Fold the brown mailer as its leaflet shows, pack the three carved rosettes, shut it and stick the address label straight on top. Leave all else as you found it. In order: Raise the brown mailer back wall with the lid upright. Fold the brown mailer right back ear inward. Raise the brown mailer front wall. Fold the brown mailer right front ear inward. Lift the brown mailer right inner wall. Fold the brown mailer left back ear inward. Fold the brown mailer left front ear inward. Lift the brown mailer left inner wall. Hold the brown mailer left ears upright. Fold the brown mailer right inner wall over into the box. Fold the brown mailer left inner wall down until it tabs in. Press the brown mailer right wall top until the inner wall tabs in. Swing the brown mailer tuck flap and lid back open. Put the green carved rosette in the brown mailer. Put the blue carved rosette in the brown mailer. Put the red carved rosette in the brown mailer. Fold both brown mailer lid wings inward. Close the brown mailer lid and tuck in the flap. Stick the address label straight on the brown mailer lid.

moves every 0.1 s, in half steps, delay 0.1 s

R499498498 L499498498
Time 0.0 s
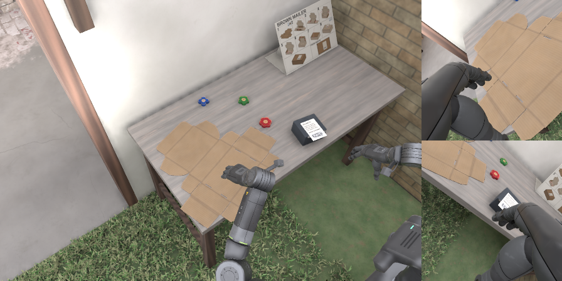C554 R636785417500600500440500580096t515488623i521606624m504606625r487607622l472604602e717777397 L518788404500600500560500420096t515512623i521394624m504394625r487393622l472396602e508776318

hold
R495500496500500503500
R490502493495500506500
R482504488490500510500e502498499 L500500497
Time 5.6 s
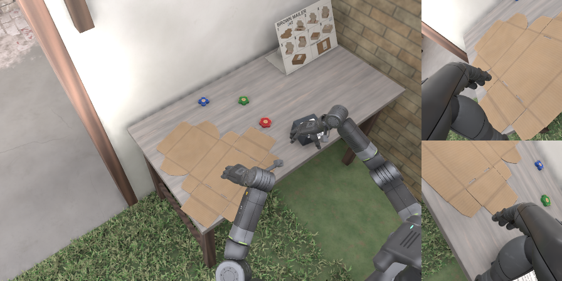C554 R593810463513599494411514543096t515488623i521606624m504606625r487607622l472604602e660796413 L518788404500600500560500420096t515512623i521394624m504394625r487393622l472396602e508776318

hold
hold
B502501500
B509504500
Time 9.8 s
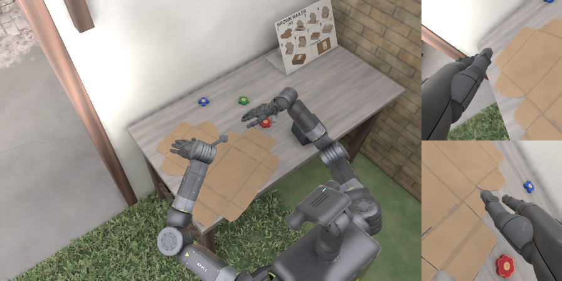C554 R549810489512599494411514544029t561601576i526640601m505649606r483640603l462619590e615796438 L473788431500600500559500419028t556396574i526359601m505347602r482355598l460379588e461776345

Rt495503499 L500500497
R502522499t496501501r500502497 L501516477499504498500
R500554500t497501501i501503496r500502498 L503540449496512498500
R500578500 L502558427493516497500
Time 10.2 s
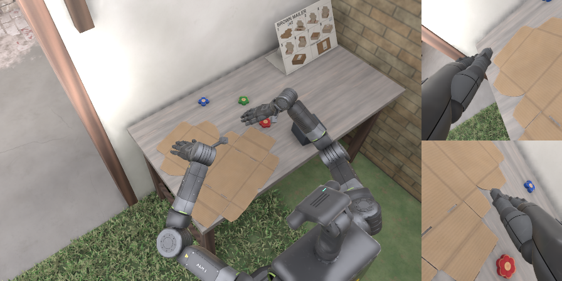C554 R549813489512599494411514544028t556603575i526640601m504653602r482644598l461620589e615797438 L473791428501600499557499418028t556396574i526359601m505347602r482355598l460379588e460776344

R500582500 L503562422492518496500
R501582502t501500499 L504564423492518496500
R501580502 L505566428492518496500
R500558500t500500499 L504572433492518496500
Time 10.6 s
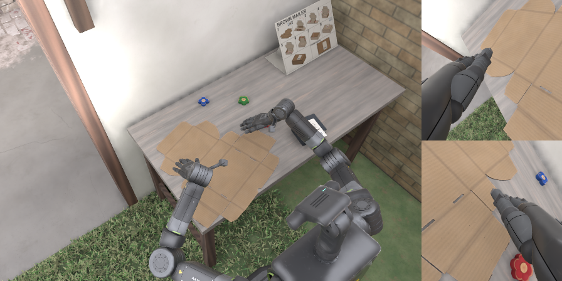C554 R549832489513599494411514544028t556604574i527641601m504653602r482645597l461620589e618806434 L474805412502600494545493411028t556396574i526359601m505347602r482355598l460379588e453788328

R500528497t499500500 L503576439493516497500
L503582449495514496500
L504588458495512496500e494534443
L503594466495512496500e498532450
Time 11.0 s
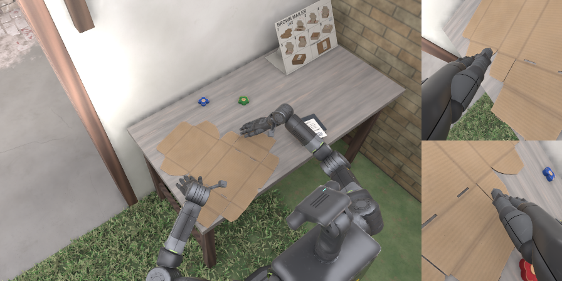C554 R549835489512599494411514544028t555604574i527641601m504653602r482645597l461620589e618807433 L474819402504599490536489407028t556396574i526359601m505347602r482355598l460379588e451794318

L502594472496512498500
L500568480497508500500
L502532489
L500504497500500500500
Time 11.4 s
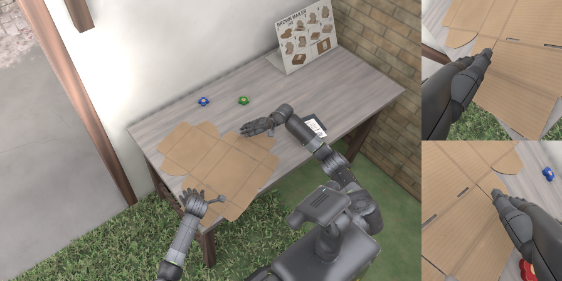C554 R549835489512599494411514544028t555604574i527641601m504653602r482645597l461620589e618808433 L475835397504599487530486406028t556396574i526359600m505347602r482355598l460379588e451801308

L502498499
Ll500501500
hold
hold
Ll499496495
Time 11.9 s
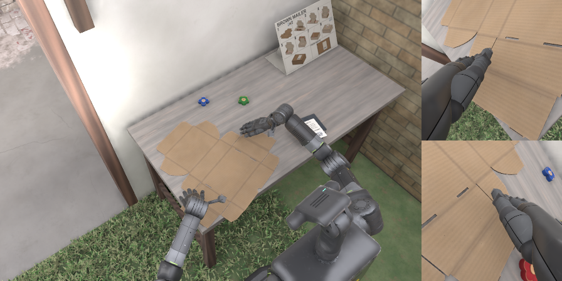C554 R549835489512599494411514544028t555604574i527641601m504653602r482645597l461620588e618808433 L475835397504599487530486406028t556396574i526359600m505347602r482355598l461382591e451801308

L502496499
hold
hold
hold
R502514499 L500516497
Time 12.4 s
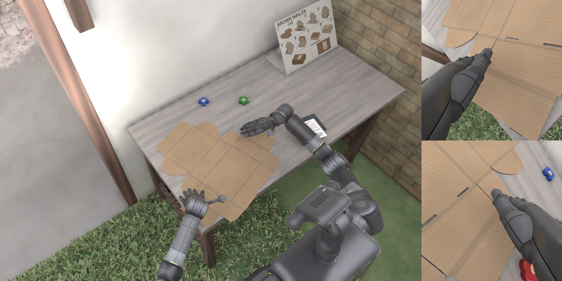C554 R549835489512599494411514544028t555604574i527641601m504653602r482645597l461621588e618808433 L475835397504599487530486406028t556396574i526359600m505347602r482355598l460379588e451801308

R502530499 L502532496
R500542497 L502542496
R500540497 L502540496
R502540496 L500540497
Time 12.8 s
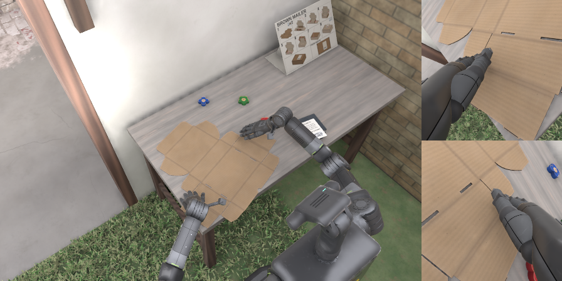C554 R548842489512599494411514544028t555604574i527641601m504653602r482645597l461621588e619810432 L475842397504599487530486406028t556396574i526359600m505347602r482355598l460379588e452804307

R503538498 L500540497
R502524499 L502526499
Ri500502497l499502497
Ri500502497 L502506499
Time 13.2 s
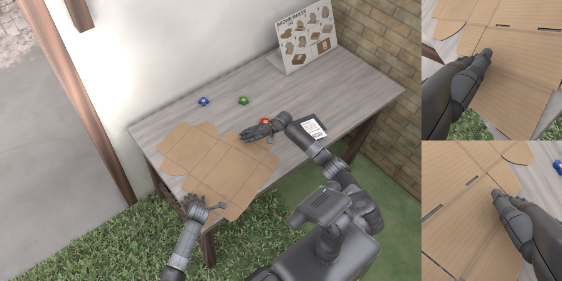C554 R549847489511599495411512544029t555604574i527642600m504654601r482645597l461621588e619812430 L475847397504599488531488406029t556396574i526358599m504345600r482355598l460379588e453806306

Li501498497m501502502
Ri500503496m501498502l500502497 Li501498496m501502503
R502508499 L500508497i501498496
R502516499i500503496m502498503 L500516497i501498496
R500518497i500503495 L502518499i501498495
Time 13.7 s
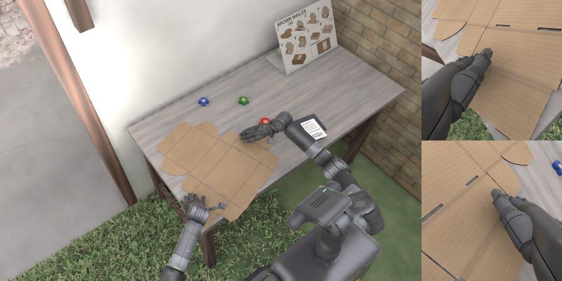C554 R549847489511599495411512544029t555604574i526642599m504654600r482645597l461620588e620813430 L475847397503599489531488405030t556396574i526358599m504345601r482355598l460379588e453806305

R500516497m502497504 L502516499i501498495m501503504
Ri501502495m502497503
Ri501502495 Lm502505505
Ri501503494m502496505 Li500502503m502506506
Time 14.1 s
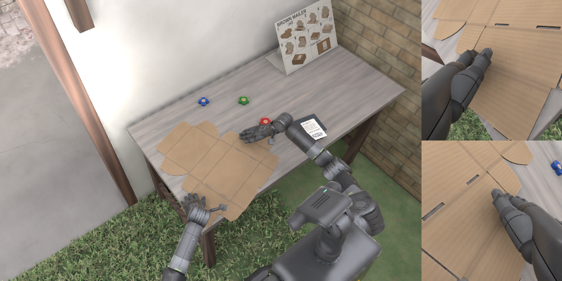C554 R549848489509599496411510545031t555604574i527644597m504656599r482645597l461620588e620813430 L475848397503600491531490405031t556396574i527356594m503344599r482355598l460379588e454807304

Ri501503493m502495506r500499501 Li500502503
R500504500i501503493m502494507 L500502500i499502504
R500496500i500502496 L499494498i500501502m503505505l500501500
R503496493495498493500i499499503m502493507r500499501 L499494496492500496500m503505505
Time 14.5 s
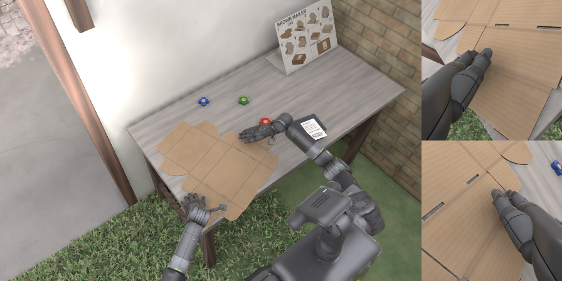C554 R549848489510599496411510544032t555604574i528646591m505655600r483645597l461620588e620813430 L475848397503599490531490405030t556396574i527357597m504345600r482355598l460379588e453807305

R506498484495496493500i499499503m501494507 L497498490493496497500i500499500m502505506
R509502474497494495500i500496506 L496502483m501503504l499496495
R510504466m502495506 L493502480
R512504455m503494506 L487502475496498498500m499505506
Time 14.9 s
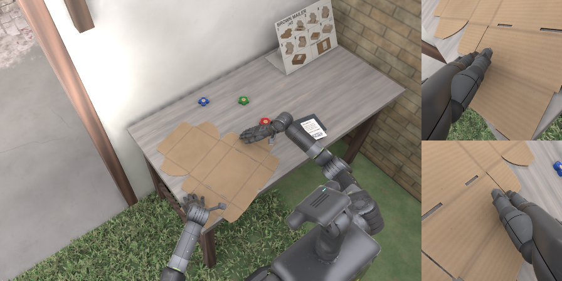C554 R550847487511599495410512543030t555604574i527645595m503654601r483644598l461621588e622814429 L474847395504599488532488406030t556396574i527356597m507346600r482355598l461381590e453806303

R511504443i500499501 L481502467
R512504430497500495500m504494506 L477502460497502500500m498506507
R512504420497502495500m505495506 L471502457497504500500
R512504413497504495500 L469500453496504498500m497505506
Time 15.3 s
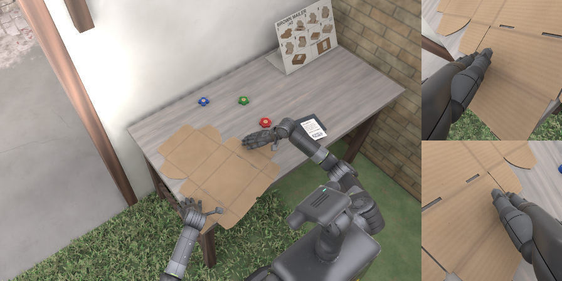C554 R552847476511599495411512543029t555604574i527643597m503653602r483644598l461621588e630818426 L470847389503599489531488406030t556396574i527356597m506347602r482355598l460379588e452804296

R511504409498504497500m505495506 L470500450496504498500e488470449
R512504410m505495505 L471500452496504498500m497505505
R512504413496502498500m504496504 L473500455497504500500m498504504
R510504421495502496500 L477500460
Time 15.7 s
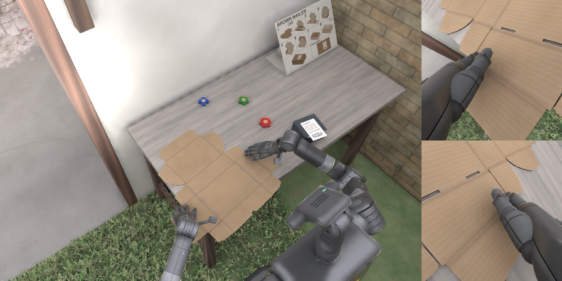C554 R554847459511599495412512546029t555604574i527643597m505653603r483644598l461621588e638822420 L465846381504599488528488405029t556396574i527356597m504348603r482355598l460379588e450798285

R510504431m503496504 L481502467
R508504445 L486502473
R507504455498496497500 L492500479m501498497
R508504467498494497500m502495505 L497498485499496498500m501496496
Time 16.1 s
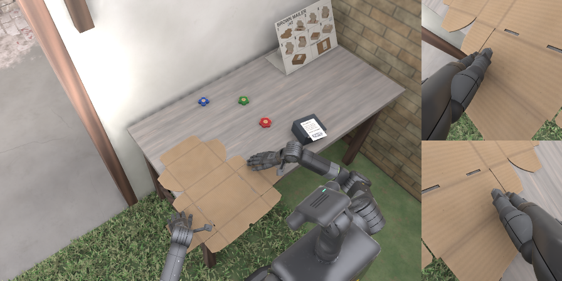C554 R555847447511599494413512547029t555604574i527643597m505653602r483644598l461621588e641823417 L461847374504599487528487405028t556396574i527356597m503351606r482355598l460379588e450796279

R509504474498494497500 L497498490
R506504484 L499500496500496500500
R503502493 L500496500l500498497
R495484503 L496480508
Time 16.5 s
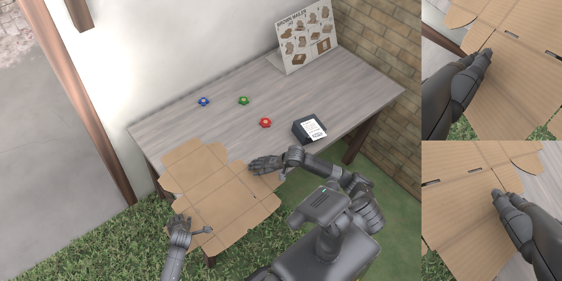C554 R556847444511599495412512545029t555604574i527643597m505653602r483644598l461621588e643823417 L461847372504599487530486405030t556396574i527356597m504347602r482355598l460379588e450795278

R489466515 L490462517
R482456533501496504500m501497504 L497450530
R479464550504496512500m498503497 L516452536501500502500
R480488561511494522500m497504496 L546464541504498502500
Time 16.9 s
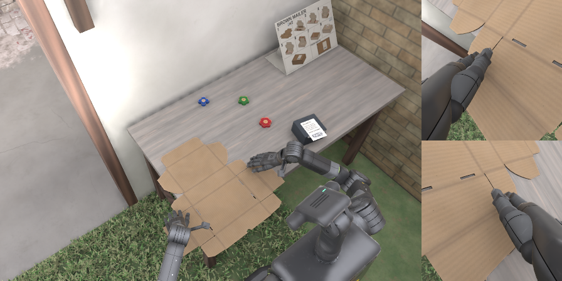C554 R553841448510599495411511544027t555604574i527643597m507649607r483644598l461621588e638821420 L460839377504599487530487406030t556396574i527356597m504347602r482355598l461379588e449795284

R480510568514492530500m498504496 L572478542
R483526569514492534500m499502498 L585490543506498501500
R482530572514492534500 L586492542507498503500
R481532570516492536500 L587492543507498503500
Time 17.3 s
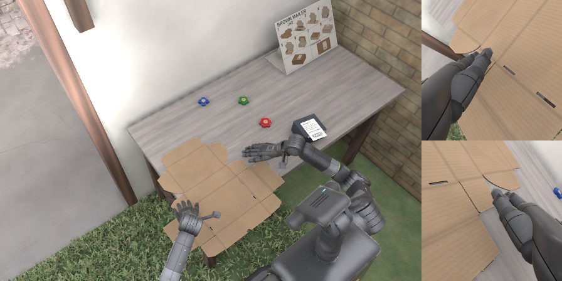C554 R548843462490599503409490539029t555604574i527643597m504653602r483644598l461621587e640824417 L473835385503600491532490406030t556396574i527356597m504347602r482355598l461379588e450800296

R481530570516492536500 L587492543507498503500e518524580
R481530570516494536500 L587492543506498501500e522520583
R482528567514494534500 L586492542506498501500
R490518544510498520500 L586492542506498501500
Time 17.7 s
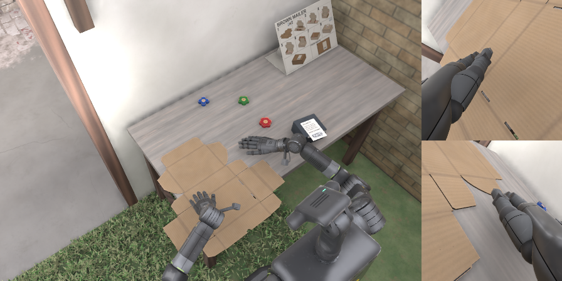C554 R543849476466593511412464532029t555604574i527643597m504653602r483644598l461622587e638827415 L491834394502600495533494406030t556396574i527356597m504347602r482355598l461379588e454805313

R497506517506500508500 L586492542507498503500
L586492542507498503500
R500500497 L581494538507498503500
Rl500500499 L555496525
